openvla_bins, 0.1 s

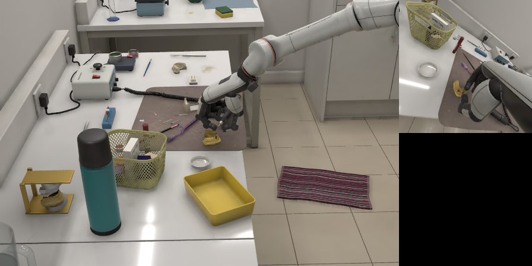R 62 -8 1613, 3 86 50, -96 -12 26, 3, tips 25 49 155, 26 84 157, 9 62 106, -14 57 94, -30 55 85. Camera 851, -2 -86 -51

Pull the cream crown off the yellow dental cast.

126 131 129 128 128 128 5 128 128 128 128 128 128 128 128 128 128 128 128 128 128 128
